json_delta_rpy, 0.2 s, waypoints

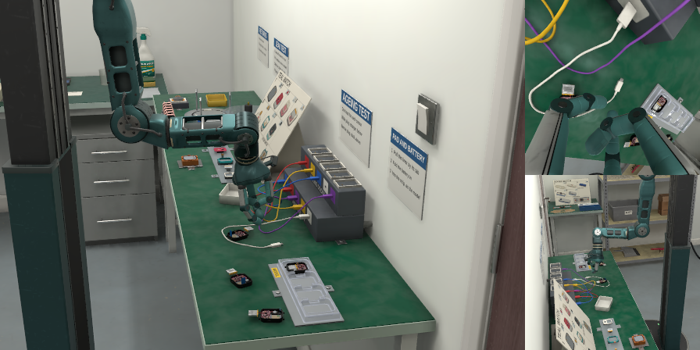R 406 24 72, 27 -18 -95, 26 -93 25, 22, tips 0 -19 147, -18 -11 98, -16 9 153. Base. Camera 383 -1556 775, 1 94 -35, 100 -1 1

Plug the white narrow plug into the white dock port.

{"arm": {"position": {"x": -3.4, "y": -9.0, "z": -8.9}, "rotation": {"roll": -1.0, "pitch": 0.1, "yaw": -2.5}, "thumb": {"thumb_x": 0.0, "thumb_y": -0.2, "thumb_z": 0.0}, "index": {"index_x": -0.2, "index_y": -0.2, "index_z": 0.7}, "middle": {"middle_x": -1.0, "middle_y": 0.3, "middle_z": -0.8}}, "base": {"forward": -0.1, "left": 0.0, "turn_left": 0.0}}
